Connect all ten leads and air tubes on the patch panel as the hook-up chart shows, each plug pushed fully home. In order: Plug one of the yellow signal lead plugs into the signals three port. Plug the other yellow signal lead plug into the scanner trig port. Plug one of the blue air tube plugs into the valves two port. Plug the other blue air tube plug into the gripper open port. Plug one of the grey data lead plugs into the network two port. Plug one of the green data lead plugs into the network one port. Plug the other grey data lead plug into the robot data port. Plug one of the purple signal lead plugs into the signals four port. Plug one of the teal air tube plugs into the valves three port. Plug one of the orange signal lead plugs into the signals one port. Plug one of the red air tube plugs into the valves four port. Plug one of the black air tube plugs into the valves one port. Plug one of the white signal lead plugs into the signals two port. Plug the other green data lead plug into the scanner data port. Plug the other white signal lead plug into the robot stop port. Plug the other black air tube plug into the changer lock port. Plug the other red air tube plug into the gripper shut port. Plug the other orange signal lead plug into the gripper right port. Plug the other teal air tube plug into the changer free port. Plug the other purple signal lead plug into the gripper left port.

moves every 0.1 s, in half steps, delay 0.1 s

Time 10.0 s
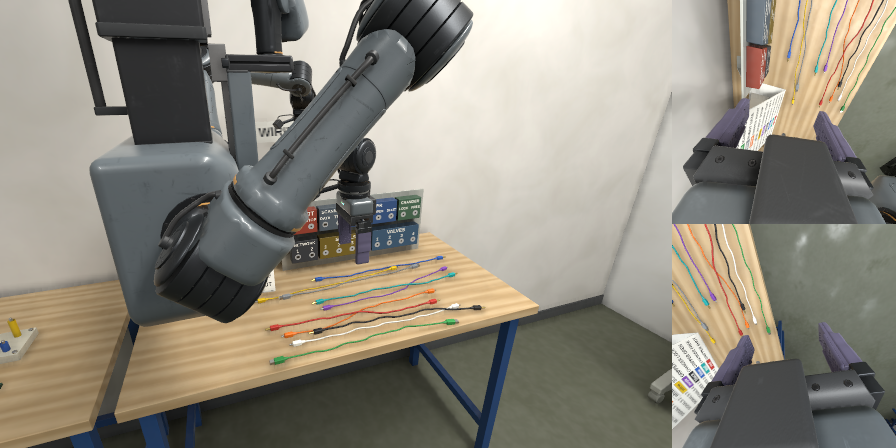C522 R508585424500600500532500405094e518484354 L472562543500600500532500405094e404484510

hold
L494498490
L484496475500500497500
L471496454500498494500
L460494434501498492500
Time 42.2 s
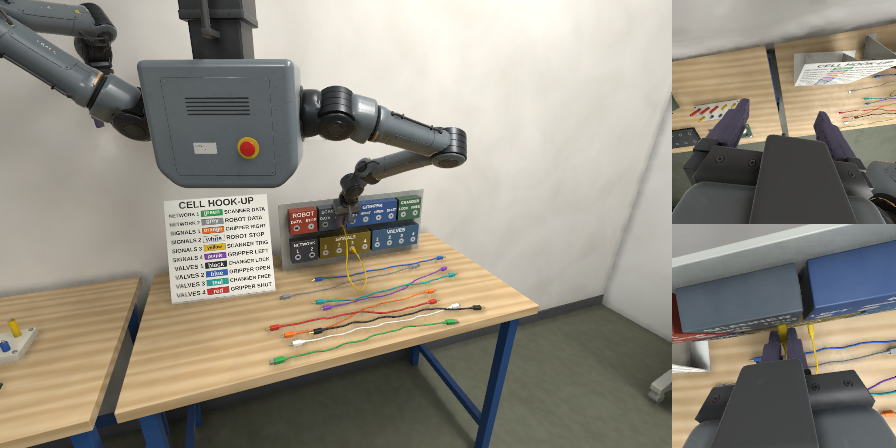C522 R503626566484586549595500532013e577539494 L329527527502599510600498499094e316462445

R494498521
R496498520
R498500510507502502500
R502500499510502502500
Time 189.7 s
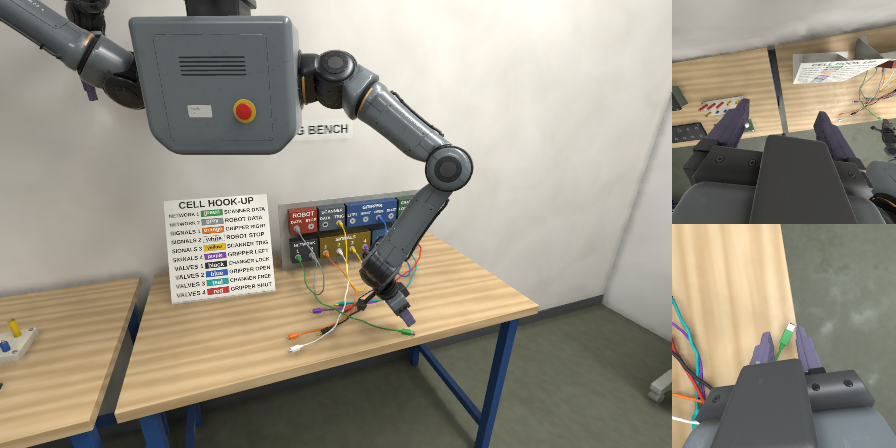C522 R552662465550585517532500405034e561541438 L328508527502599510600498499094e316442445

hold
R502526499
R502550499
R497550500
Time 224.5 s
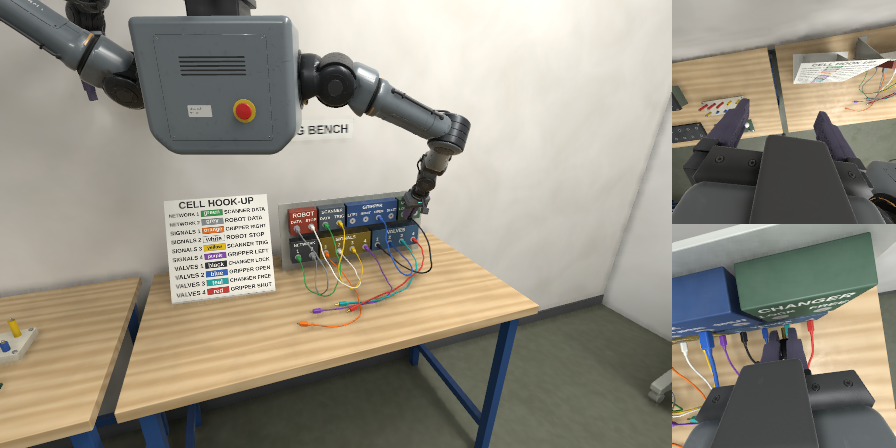C522 R573626587483585549595500532013e575529488 L328508527502599510600498499094e316442445

R496500514
R492500525
R489500525
R494500518
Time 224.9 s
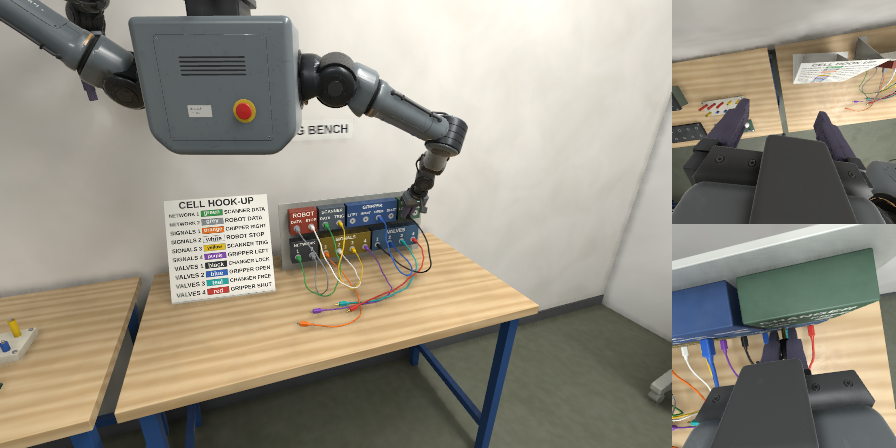C522 R572626591483585549595500532013e574531490 L328508527502599510600498499094e316442445

R496498514499500498500
R496496514496500498500
hold
R496498511
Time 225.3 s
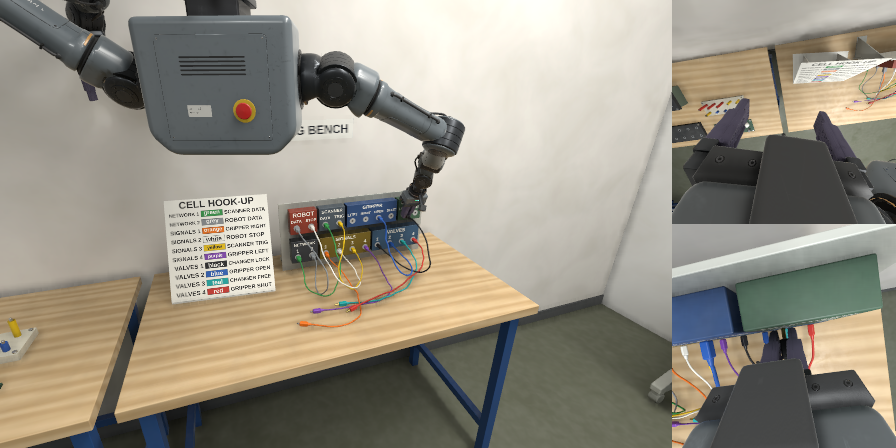C522 R572626591484588546595501532013e572531493 L329508527502599510600498499094e316442445

R500498500507500502500
R504498489510500502500
R505498488
hold
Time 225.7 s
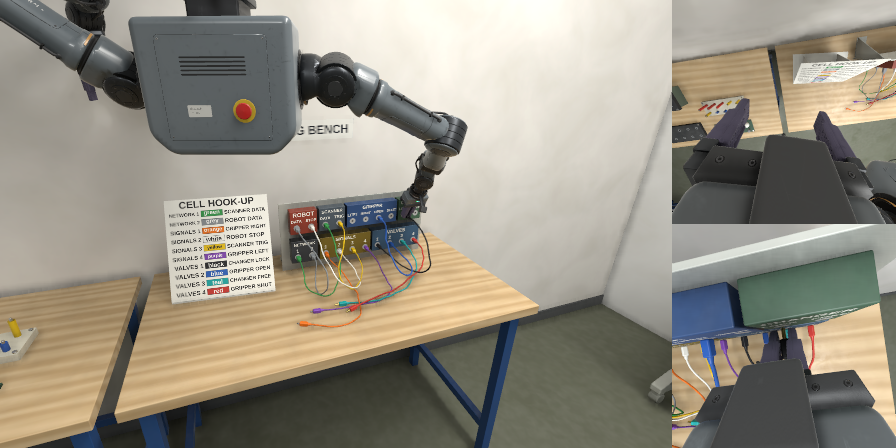C522 R572626590483585549595500532013e573531491 L328508527502599510600498500094e316442445

R500500500
hold
hold
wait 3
R500500506
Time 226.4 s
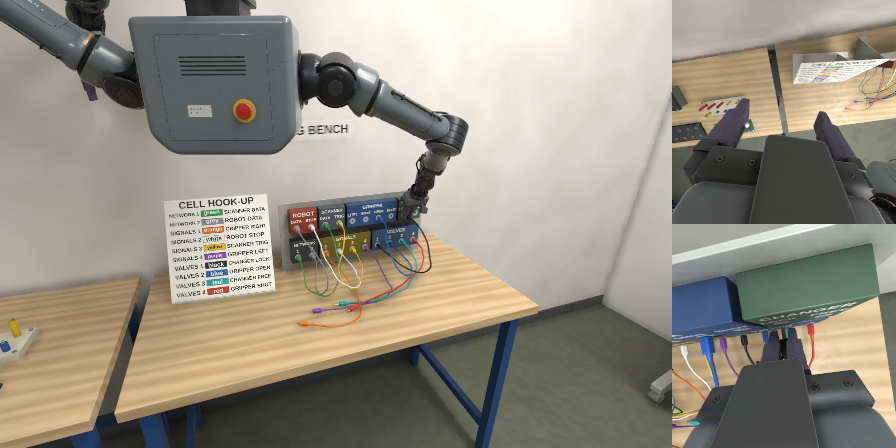C522 R572626589483585549595500532013e574530490 L328508527502599510600498499094e316442445

R496500511
R495500515
R494500518
R496498517499500498500
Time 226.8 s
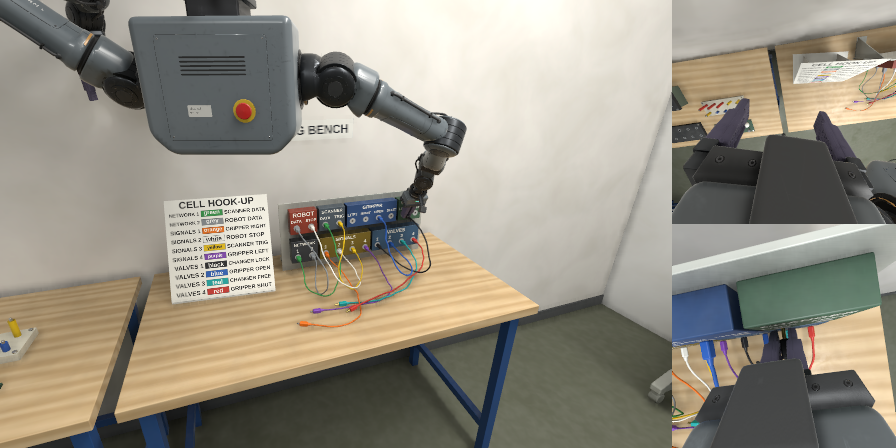C522 R572626591483586549595500532013e573531491 L329508527502599510600498499094e316442445

R496496514496500498500
hold
hold
hold
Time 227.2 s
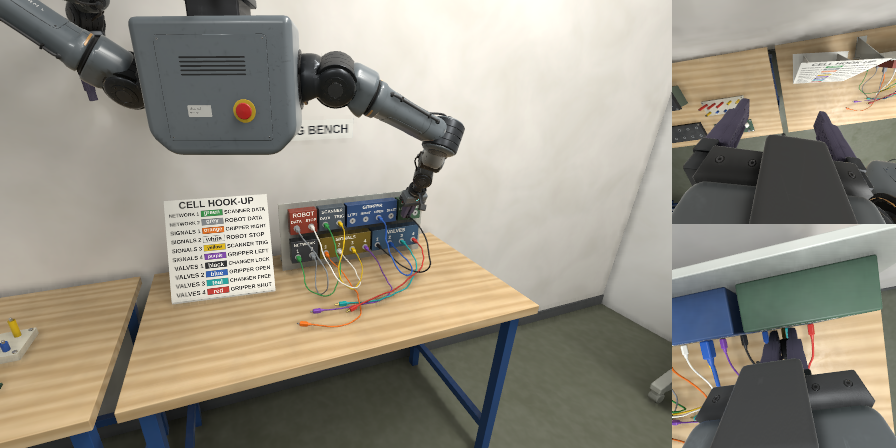C522 R572626591484588545595500532013e572531493 L329508527502599510600498499094e316442445

R500500503507500502500
R503500495510500502500
R503500495507500502500
R502500496
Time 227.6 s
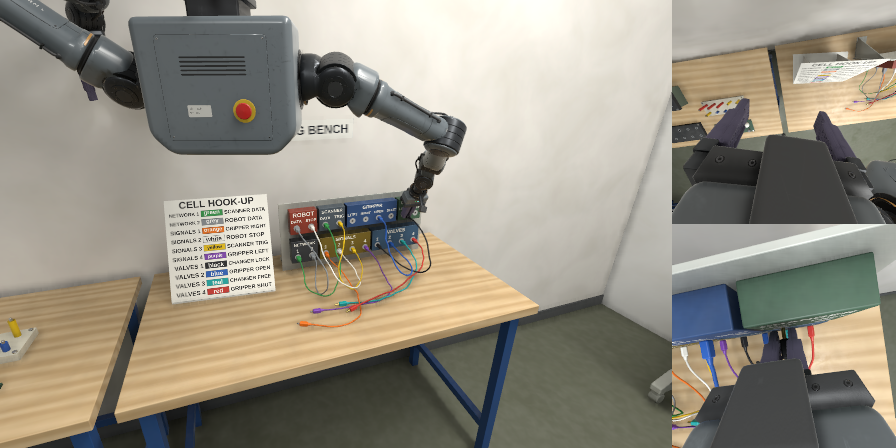C522 R572626590483586549595500532013e573531491 L328508527502599510600498500094e316442445

hold
hold
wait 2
R500502500
hold
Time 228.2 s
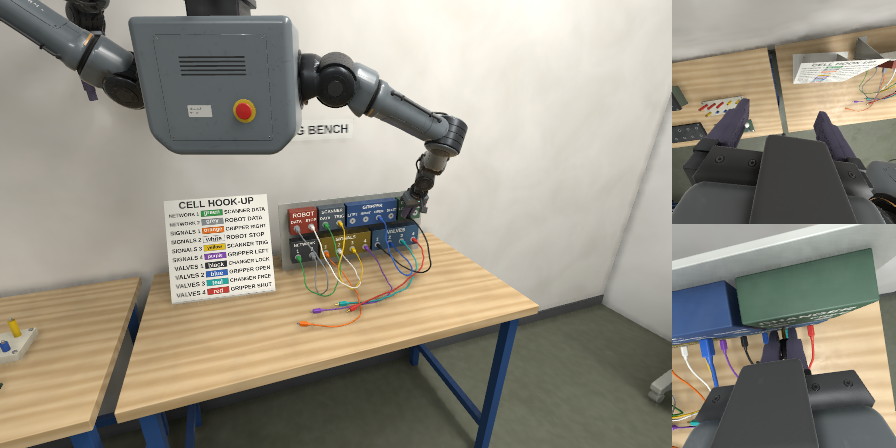C522 R572626590483585549595500532013e573531490 L328508527502599510600498499094e316442445

R500502506
R496500511
R493500516
R494498521
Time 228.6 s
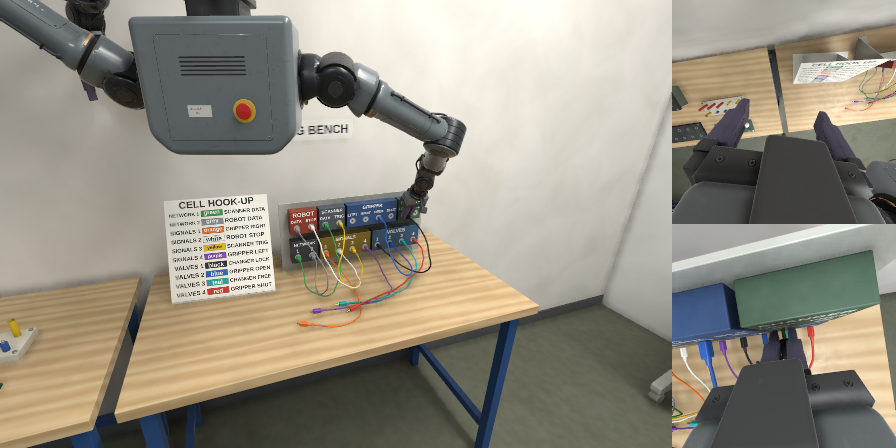C522 R572626591483585549595500532013e573532491 L329508527502599510600498499094e316442445

R493498522499500498500
R494496521499500498500
R493496519500500500500
hold
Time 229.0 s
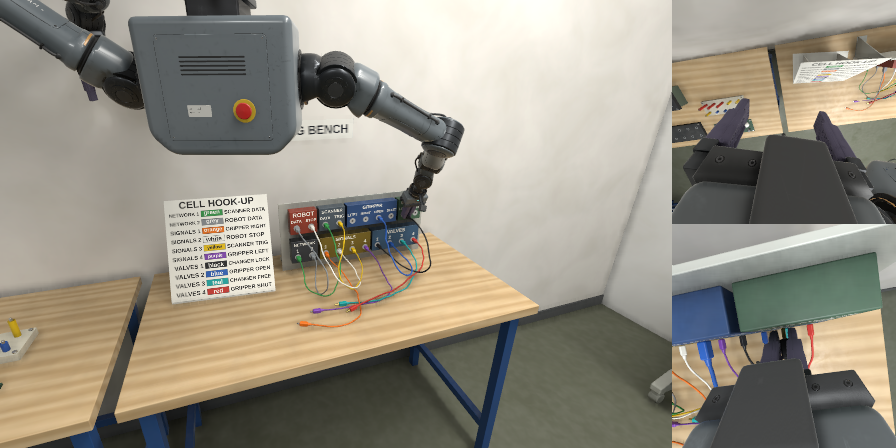C522 R572626591484588545595500532013e572532494 L329508527502599510600498499094e316442445

hold
R498498507510500502500
R502500496513500502500
R503500495
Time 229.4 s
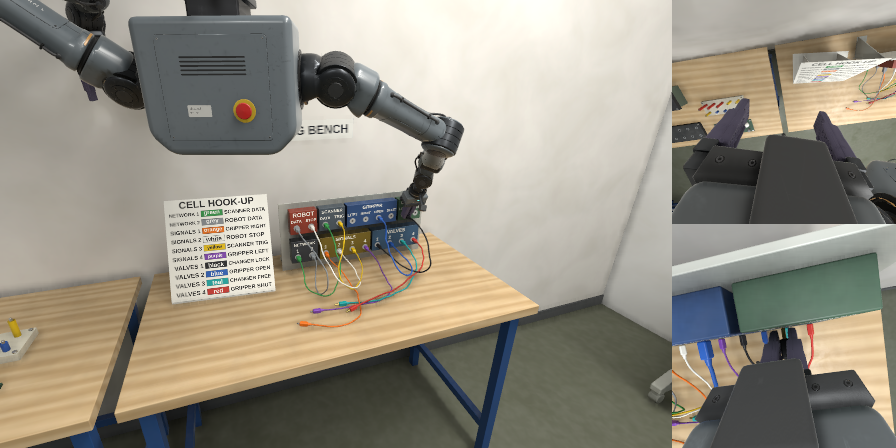C522 R572626591484587546595500532013e572532493 L329508527502599510600498499094e316442445

R503500495
hold
hold
hold
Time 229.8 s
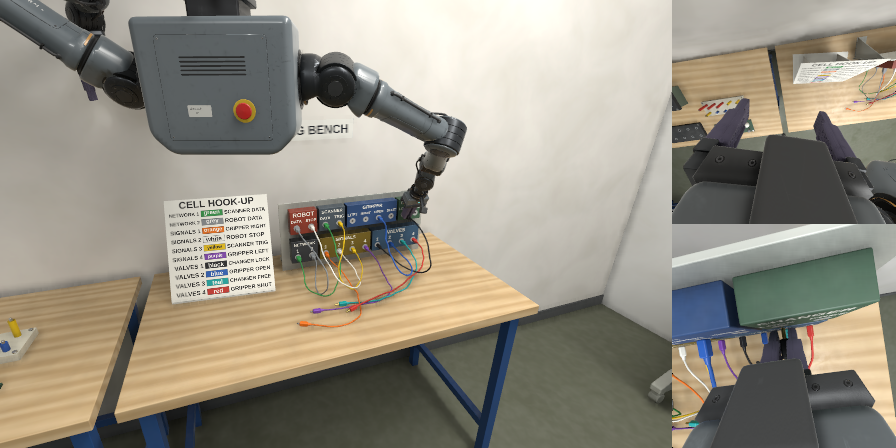C522 R572626590483585549595500532013e573531491 L328508527502599510600498500094e316442445

hold
hold
R502500499
hold
hold
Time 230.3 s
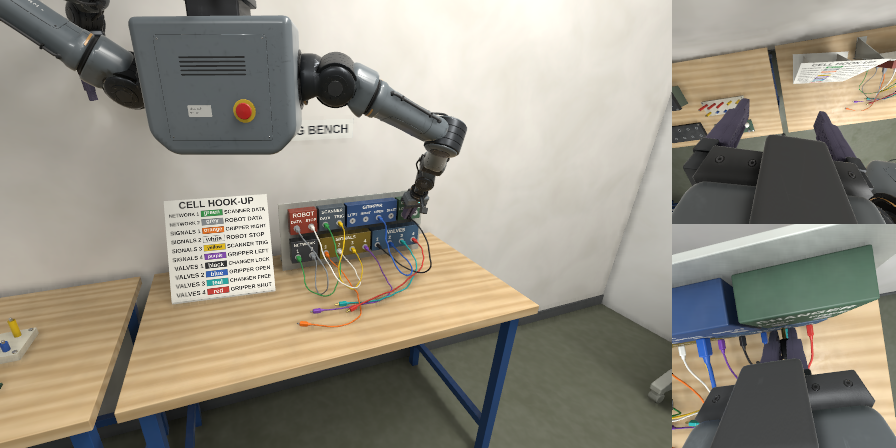C522 R573626590483585549595500532013e573531491 L328508527502599510600498499094e316442445

hold
R502500499
R502498499
R498498504
R496500511
R496500517
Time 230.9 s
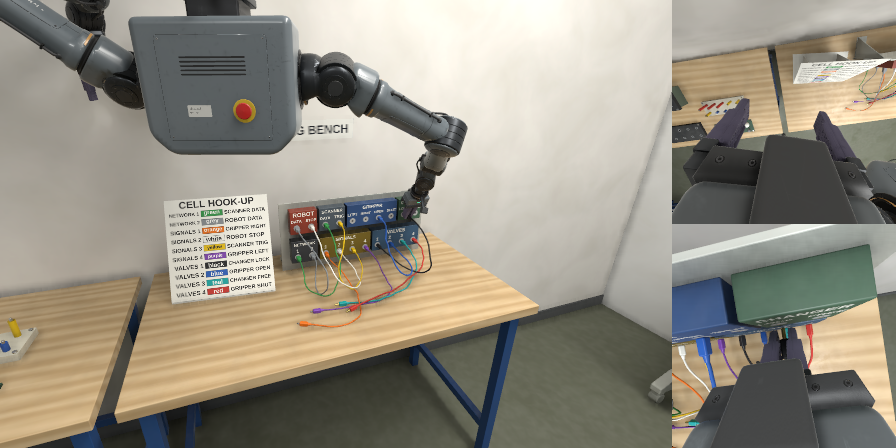C522 R573626590483585549595500532013e573531491 L329508527502599510600498499094e316442445

R494500518
R494498518500500500500
R496496517497500500500
hold
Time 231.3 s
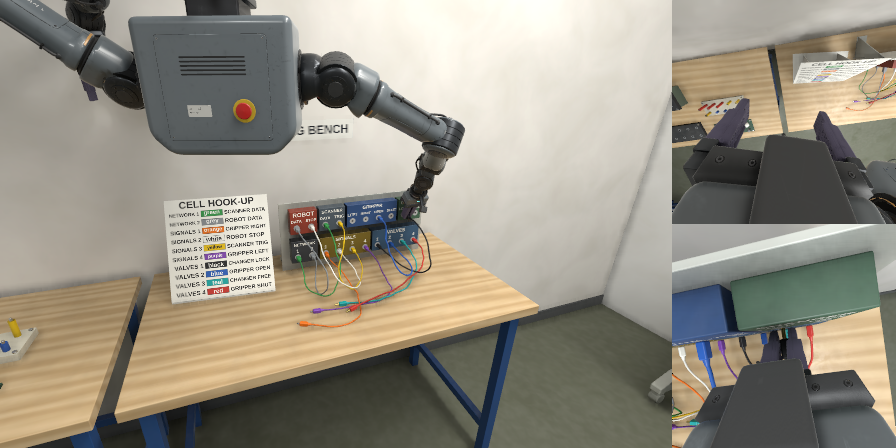C522 R572627591484587547595500532013e572532493 L329508527502599510600498499094e316442445

R495496515503502500500
hold
hold
hold
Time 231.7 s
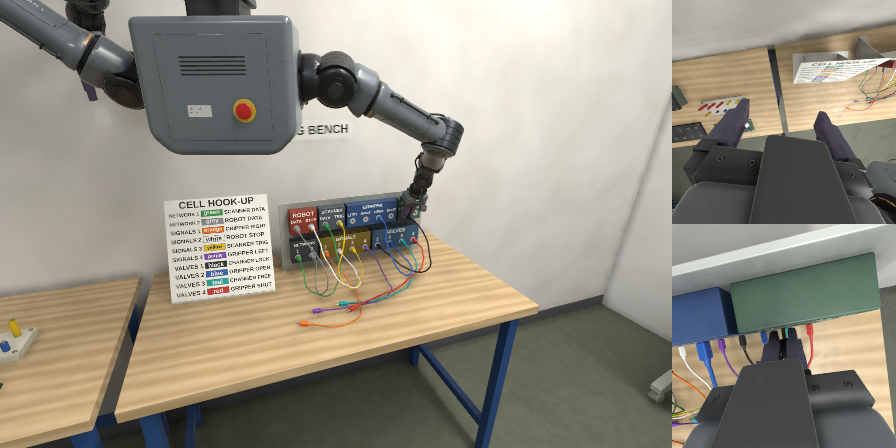C522 R572626591485588545595500532013e572532494 L329508527502599510600498499094e316442445

R500498506507500502500
R503500495511500504500
R504500492
hold
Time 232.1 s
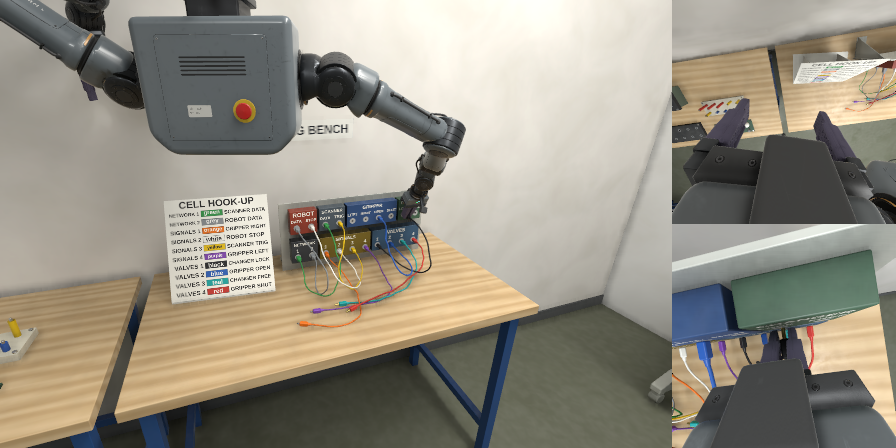C522 R573627590483585549595500532013e573532492 L328508527502599510600498500094e316442445

hold
hold
R502500493
R505500488
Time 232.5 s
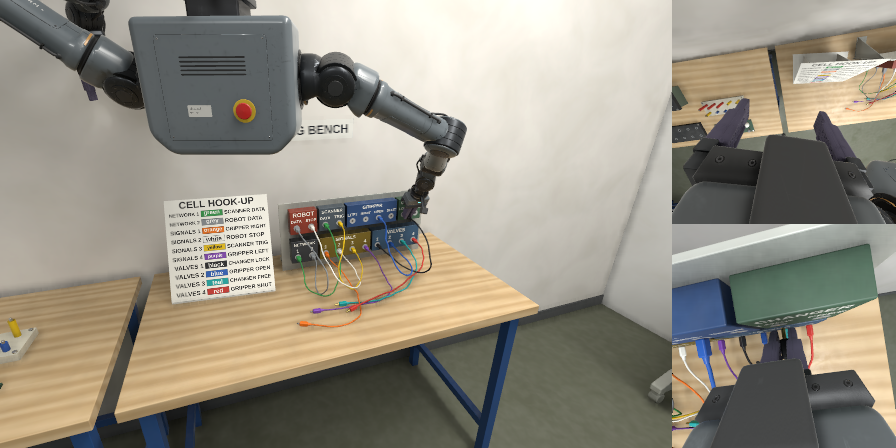C522 R573626590483585549595500532013e573531491 L328508527502599510600498500094e316442445

R507500484
R505500485
hold
hold
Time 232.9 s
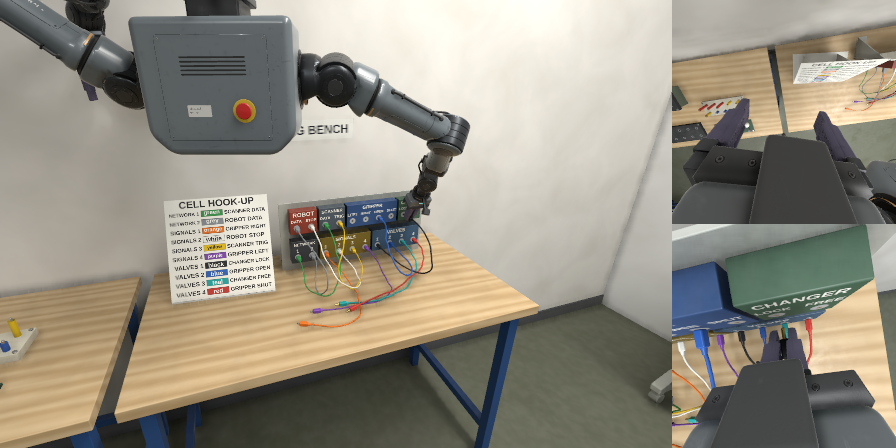C522 R574627587483585549595500532013e574530488 L328508527502599510600498499094e316442445

hold
hold
R510504478500506500500
R521506456502514499500
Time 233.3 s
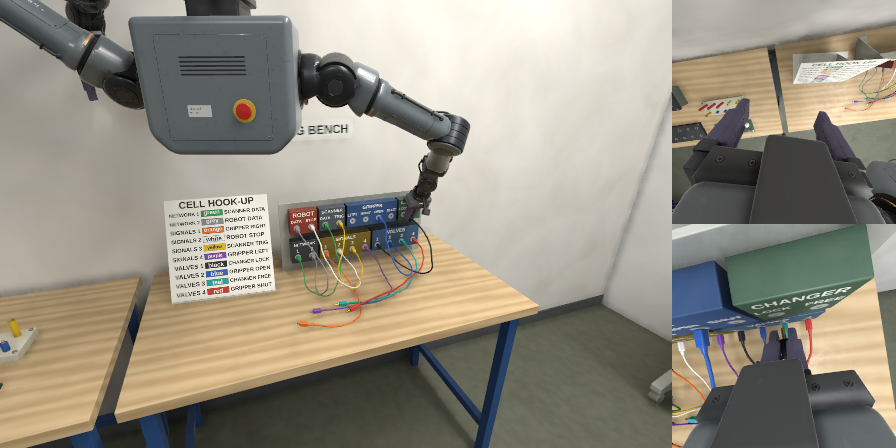C522 R574627586483585550595500531013e574530488 L328508527502599510600498500094e316442445

R531516437502524499500
R538524434500532500500
R542530435500534500500e511476467
R545532438500536500500e508482475
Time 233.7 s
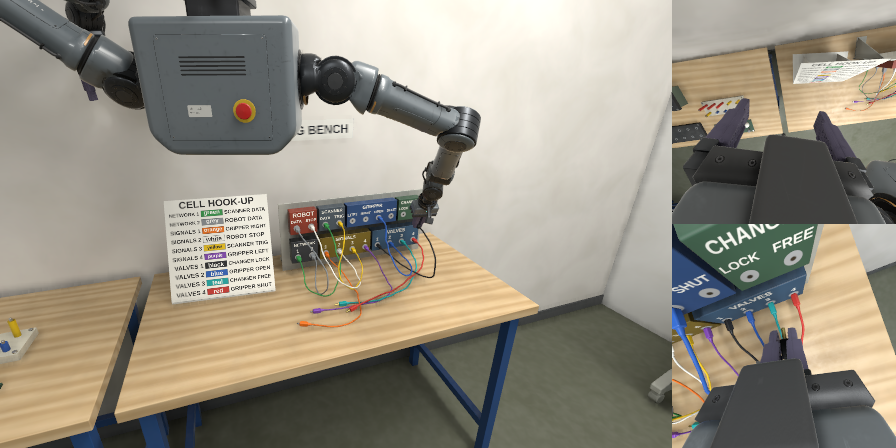C522 R582631573494585552599500512013e578525479 L328508527502599510600498499094e316442445

R545534438502536499500
R546538437502536499500
R545536438500538500500
R546534440499538498500
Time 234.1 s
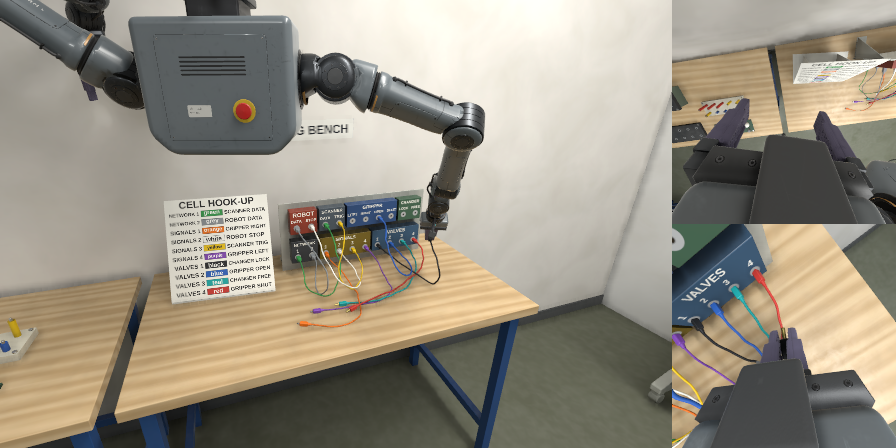C522 R591638561507585553599500487013e579523474 L328508527502599510600498499094e316442445

R546536440499536498500
R543538440500536500500
R542538441502536499500
R543538442502538499500
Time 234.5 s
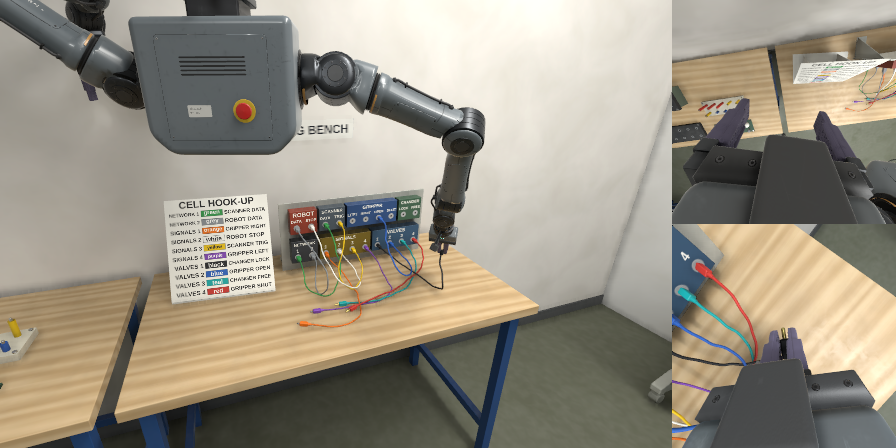C522 R602647546523585548590500456013e578525470 L328508527502599510600498499094e316442445

R543538442499538498500
R543538442499536498500
R543538442500536500500
R542542441500536500500
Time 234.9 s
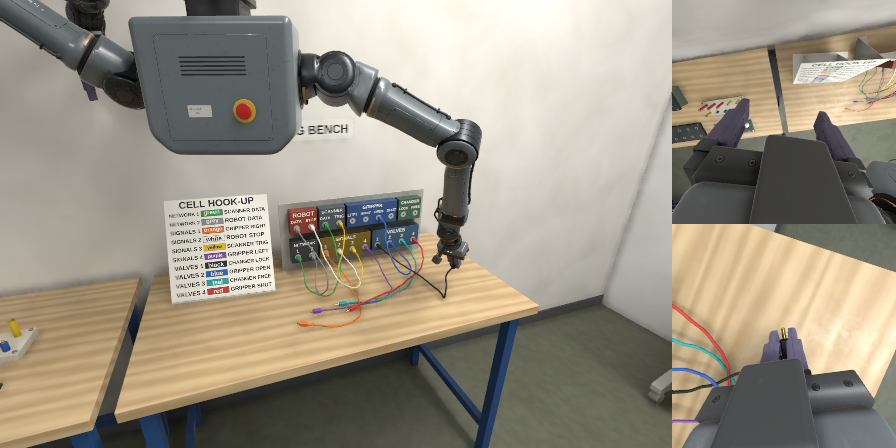C522 R612655533536585539574500433013e575532466 L328508527502599510600498499094e316442445

R540546448500536500500
R535550455499534498500
R521550469499528498500e469550519
R508548485500518500500
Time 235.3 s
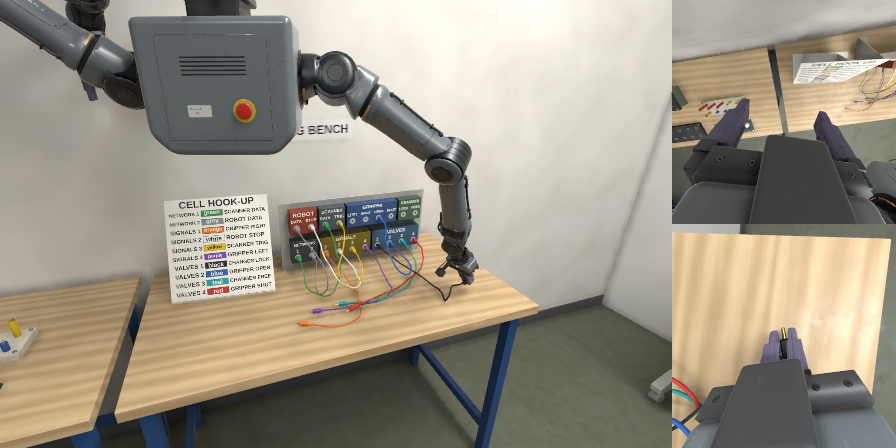C522 R620666522545585528554500416013e569542465 L328508527502599510600498499094e316442445

R502536496500510500500
R499524498
R500514500
R500508500
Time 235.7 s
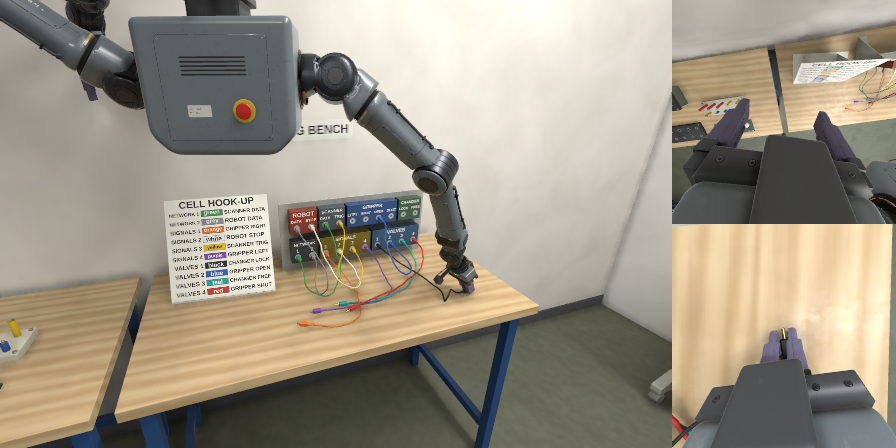C522 R621673521546585525548500412013e563550470 L328508527502599510600498499094e316442445

R500504500
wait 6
R500502500500500500516
hold
hold
hold
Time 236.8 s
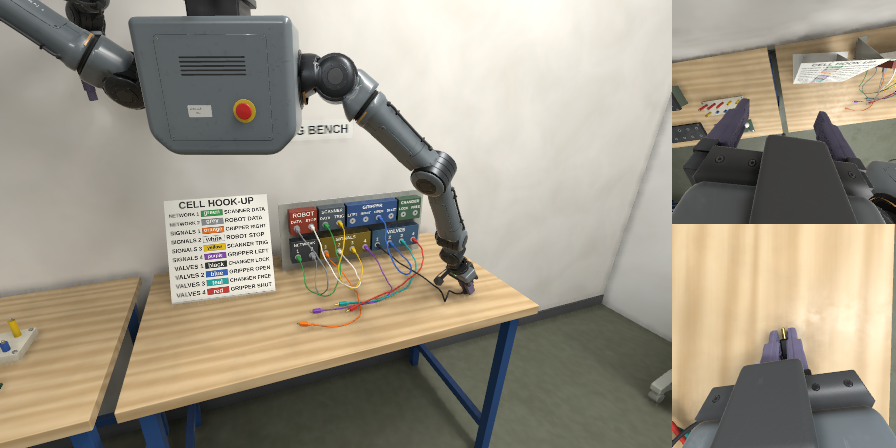C522 R621674521547585525548500412013e562552470 L328508527502599510600498499094e316442445

hold
hold
R498498501
R500482503
